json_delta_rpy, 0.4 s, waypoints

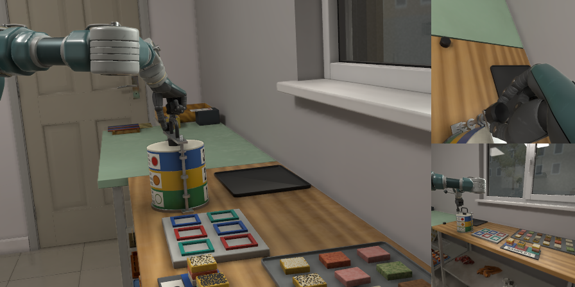R 472 -272 1051, 0 0 -100, 98 20 0, 14, tips 13 27 125, 17 65 125, 7 45 69, -10 41 63, -22 41 56. Base. Camera -594 -1382 1272, 74 65 -18, 65 -76 -7

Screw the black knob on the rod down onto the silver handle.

{"arm": {"position": {"x": -0.6, "y": 0.8, "z": 0.5}, "rotation": {"roll": 0.0, "pitch": 0.1, "yaw": 0.0}, "grip": 0.23, "thumb": {"thumb_x": -2.4, "thumb_y": -4.7, "thumb_z": -0.8}, "index": {"index_x": 1.9, "index_y": 6.2, "index_z": 0.0}, "middle": {"middle_x": 0.0, "middle_y": 0.0, "middle_z": -0.7}, "ring": {"ring_x": -0.1, "ring_y": 0.0, "ring_z": -0.4}, "little": {"little_x": 0.0, "little_y": 0.0, "little_z": -0.5}}, "base": {"forward": 0.0, "left": 0.1, "turn_left": 0.0}}
